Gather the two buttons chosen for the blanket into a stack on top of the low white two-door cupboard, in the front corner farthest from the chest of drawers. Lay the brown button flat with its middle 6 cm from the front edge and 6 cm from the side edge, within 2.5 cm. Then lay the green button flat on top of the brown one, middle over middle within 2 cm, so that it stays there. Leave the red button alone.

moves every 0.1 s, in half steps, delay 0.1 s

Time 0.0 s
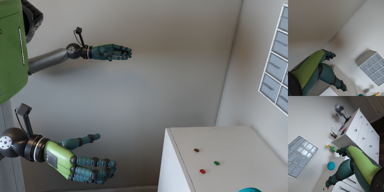C526 R483606388590507544544502410096t515488623i521606624m504606625r487607622l472604602e352636378 L483596544575506434434513426096t515512623i521394624m504394625r487393622l472396602e351628546

hold
Lm500502500
Li498500500m500519499r500511501l500502501
Li496500500m500544485r500542494l502524507
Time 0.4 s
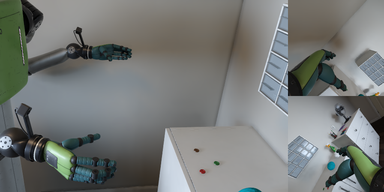C526 R483606388590507544544502410096t515488623i521606624m504606625r487607622l472604602e352636378 L483596544575506434434513426096t515512623i521394624m504395625r487393622l472396602e351628546

Li495500500m502555462r502564467l506554496
Lm502542456r503552448l507562468
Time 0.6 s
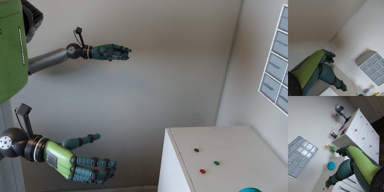C526 R483606388590507544544502410096t515488623i521606624m504606625r487607622l472604602e352636378 L483596544575506434434513426081t515512623i517394624m504438610r488436614l474422609e351628546

Li498500500m502518468r502524456l504538454
Ll502512463
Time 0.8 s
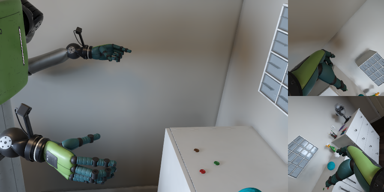C526 R483606388590507544544502410096t515488623i521606624m504606625r487607622l472604602e352636378 L483596544575506434434513426071t515512623i516396624m506456582r490460575l478462577e351628546

Lm500501494r500500495l500500484
Li500501500m500500496r500499495l501500494
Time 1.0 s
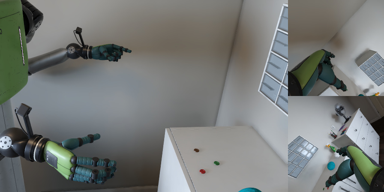C526 R483606388590507544544502410096t515488623i521606624m504606625r487607622l472604602e352636378 L483596544575506434434513426072t515512623i516395624m506456578r490460570l479461562e351628546

L508504494501500502500t500494501i500506501
L520510485503502503500t500489501i500511501
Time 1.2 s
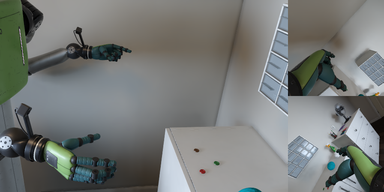C526 R483606388590506544544502410096t515488623i521606624m504606625r487607622l472604602e352636378 L483596543575507434434513426069t515511623i516397624m506456575r490460567l479461560e352628545

L534518472507504506500t500488501i499515498r500500499
L545524463508504508500t500489499i499514492
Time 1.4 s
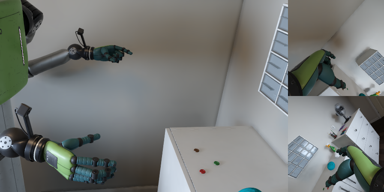C526 R483606388590507544544502410096t515488623i521606624m504606625r487607622l472604602e352636378 L487598540574510433432513428056t515502624i515407625m506456575r490459566l479461559e356631544

L555528456511506510500t500489494i500513485
L561532451514508511500t500487485i501511485
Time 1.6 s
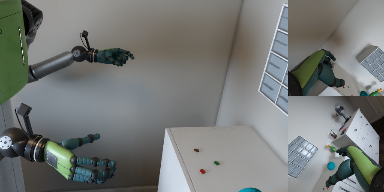C526 R483606388590507544544502410096t515488623i521606624m504606625r487607622l472604602e352636378 L491601537573513433431513429047t515497624i515415620m506456575r490460566l479461559e360633542

L567534449515508513500t501489484i502510491
L568534446515508515500t501492488i502510497
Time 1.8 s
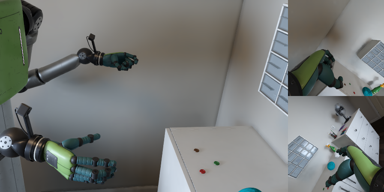C526 R483606388590507544544502410096t515488623i521606624m504606625r487607622l472604602e352636378 L498605531570520431428514432034t516488615i516422609m506456575r490460566l479461559e368637541

L569534443518508516500t501490494i501506499
L569534443518510516500t500493499i500501499
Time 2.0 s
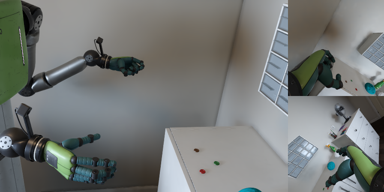C526 R483606388590507544544502410096t515488623i521606624m504606625r487607622l472604602e352636378 L506609525566528431426514435026t517483607i517428608m506456575r490460566l479461559e377640538

L568534446518510516500t500496499i501506498m500500498r500500499l500499499
L568536446519510518500t500501500i500502500m500501500r500501500l500499500
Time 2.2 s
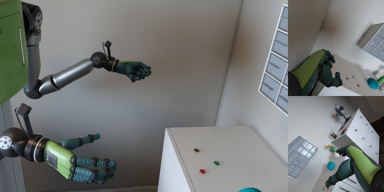C526 R483606388590507544544502410096t515488623i521606624m504606625r487607622l472604602e352636378 L513613519562537430422514439021t517478607i517429607m506456575r490460566l479461559e387642537

L569538443519510518500t500499500r500501500
L567538444518510516500t500498500m500500501r500500501l500500501
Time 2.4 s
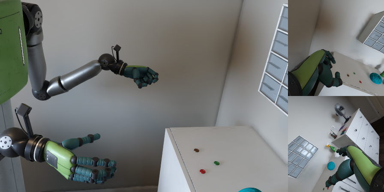C526 R483606388590507544544502410096t515488623i521606624m504606625r487607622l472604602e352636378 L521617513556546431419513443019t517478606i517432607m506457574r490460566l479461559e396642536

L565540445518510516500t500495499i500505499m500500498r500499498l500500499
L563542446519508518500t501498500i500499501m500499500r500499500l500501500
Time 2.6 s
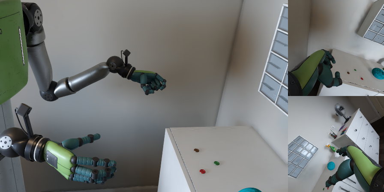C526 R483606388590507544544502410096t515488623i521606624m504606625r487607622l472604602e352636378 L530624505549556433416511447017t517476606i517432607m506457574r490460566l479461559e410642533

L565546445519508518500i500499500e577484486
L563548446518510516500m500500501r500500501e576476508
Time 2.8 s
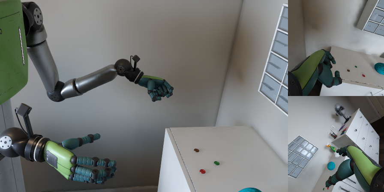C526 R483606388590507544544502410096t515488623i521606624m504606625r487607622l472604602e352636378 L535628501544562435414509450015t517475606i517433608m506456574r490460566l478461559e414641532

L561552451517510514500e571474503
L560554452517508514500e569474483
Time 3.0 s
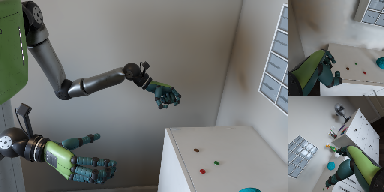C526 R483606388590507544544502410096t515488623i521606624m504606625r487607622l472604602e352636378 L542633495538569438412508454016t517475607i517431607m506456574r490460566l478461559e423638532

L555552452517508514500e565476474
L550550456515508513500e562470486
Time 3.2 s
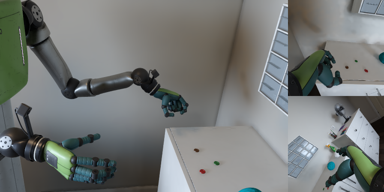C526 R483606388590507544544502410096t515488623i521606624m504606625r487607622l472604602e352636378 L550641489531576443409505458016t517475607i517431607m506457574r490460566l478461559e434634529

L546550460511506510500e556470493
L540546467510504509500
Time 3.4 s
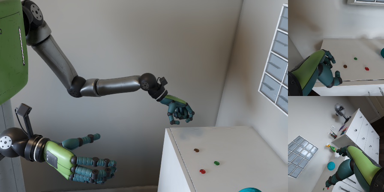C526 R483606388590507544544502410096t515488623i521606624m504606625r487607622l472604602e352636378 L555647484526580446408503460016t517475607i517431607m506457574r490460566l478461559e440630528

L532540473510504507500e538476483
L526534475507504506500e534476494
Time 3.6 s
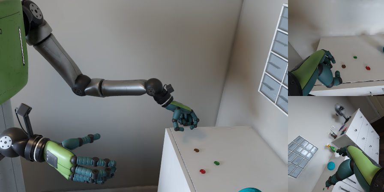C526 R483606388590507544544502410096t515488623i521606624m504606625r487607622l472604602e352636378 L558651482523582448408502462016t517475607i517431607m506457574r490460566l478461559e443629527

L523528483504502505500e529478496
L516520486503502503500
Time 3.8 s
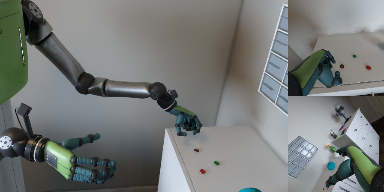C526 R483606388590507544544502410096t515488623i521606624m504606625r487607622l472604602e352636378 L560654480521584450407501463016t517475607i517431607m506457574r490460566l478461559e447626526

L509512491
L503506497
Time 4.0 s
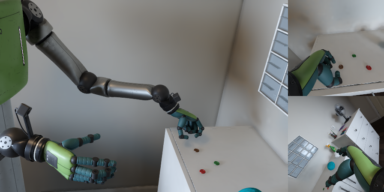C526 R483606388590507544544502410096t515488623i521606624m504606625r487607622l472604602e352636378 L562656478519585450407500464016t517475607i517431607m506457574r490460566l478461559e449624525

hold
hold
L502502499
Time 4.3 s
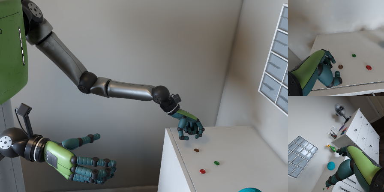C526 R483606388590506544544502410096t515488623i521606624m504606625r487607622l472604602e352636378 L562657478520585450407500464016t517475607i517431607m506457574r490460566l478461559e449624524

L510510493
L519518487
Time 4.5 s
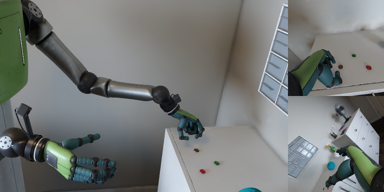C526 R483606388590506544544502410096t515488623i521606624m504606625r487607622l472604602e352636378 L563657478520585450407500463016t517475607i517431607m506457574r490460566l478461559e450624523

L522524486
L522528486
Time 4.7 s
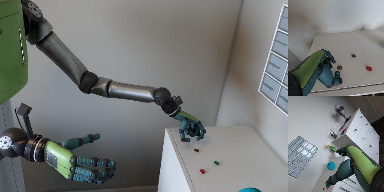C526 R483606388590507544544502410096t515488623i521606624m504606625r487607622l472604602e352636378 L564659477520585450407500464016t517475607i517431607m506457574r490460566l478461559e451623522

L516530491
L508528494
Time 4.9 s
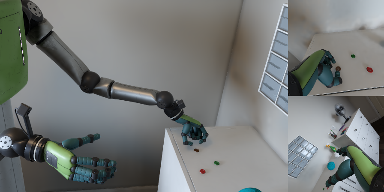C526 R483606388590507544544502410096t515488623i521606624m504606625r487607622l472604602e352636378 L567662476519585450407500464016t517475607i517431607m506457574r490460566l478461559e453621519

L502522499
L500518500
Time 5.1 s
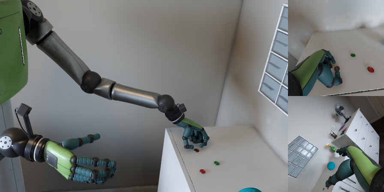C526 R483606388590507544544502410096t515488623i521606624m504606625r487607622l472604602e352636378 L568666475520584450407500464016t517475607i517431607m506457574r490460566l478461559e454621518

hold
hold
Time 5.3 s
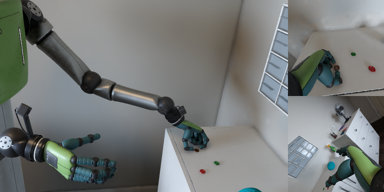C526 R483606388590506544544502410096t515488623i521606624m504606625r487607622l472604602e352636378 L568667475520584450407500464016t518475606i517431607m506457574r490460566l478461559e454621517

Lt500497500i500502501
Lt500495500i500504501
hold
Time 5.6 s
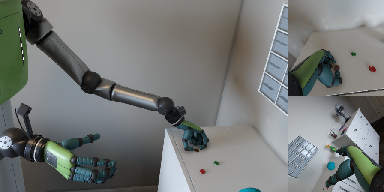C526 R483606388590506544544502410096t515488623i521606624m504606625r487607622l472604602e352636378 L568667475520584450407500463015t518474607i517432608m506457574r490460566l478461559e454621517

L500504500501500502500i501505500
Lt500498500i501505500
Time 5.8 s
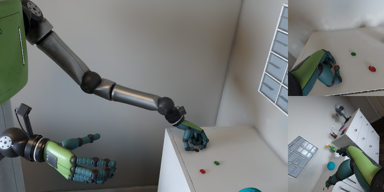C526 R483606388590506544544502410096t515488623i521606624m504606625r487607622l472604602e352636378 L568667475520584450407500463011t518471607i517434608m506457574r490460566l478461559e454621517

L497504499i501505500
Lt500498500i500505500
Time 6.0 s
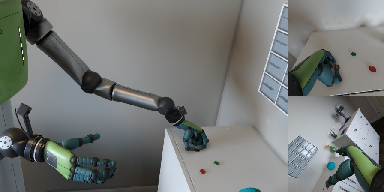C526 R483606388590506544544502410096t515488623i521606624m504606625r487607622l472604602e352636378 L568667475519585451407500463008t518470606i518437608m506457574r490460566l478461559e454620517

Lt500501499i500501499
Lt500498498i500503498m500500498r500500498l501499498
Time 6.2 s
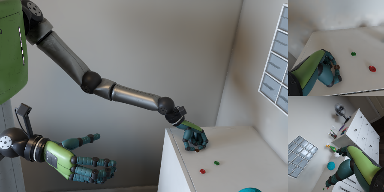C526 R483606388590506544544502410096t515488623i521606624m504606625r487607622l472604602e352636378 L568667475519585451407500463008t518470607i518438608m506457574r490460566l478461559e454620517

Lm500500497r500500497
L500502500t500496499i500504499m500500497l501499497
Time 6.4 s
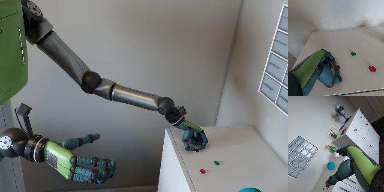C526 R483606388590507544544502410096t515488623i521606624m504606625r487607622l472604602e352636378 L568667475519585451407500463008t518470606i518438607m506457573r490460565l479461558e454620517

L500496500m500500497r500500497
L500490500m500500497r500500497l500500498
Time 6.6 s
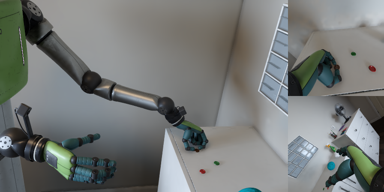C526 R483606388590506544544502410096t515488623i521606624m504606625r487607622l472604602e352636378 L568667475519585451407500464008t518470606i518438607m506457571r490460564l479460557e454620517

L500482500m500500497r500500497l500500498
L500480500t499499499i500503499m500500497r500500497l500500498
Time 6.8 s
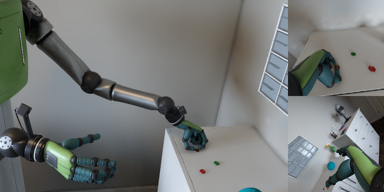C526 R483606388590507544544502410096t515488623i521606624m504606625r487607622l472604602e352636378 L568666475519585451407500463007t518470607i518438608m506457569r490460562l479460556e454621518

L500480500r500499498l500499499
L501482502
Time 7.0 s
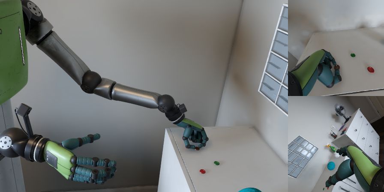C526 R483606388590506544544502410096t515488623i521606624m504606625r487607622l472604602e352636378 L568663475519585451407500463007t518470607i518438608m506457567r490460560l479460554e454621518

Lm500500501r500499500
L500496500
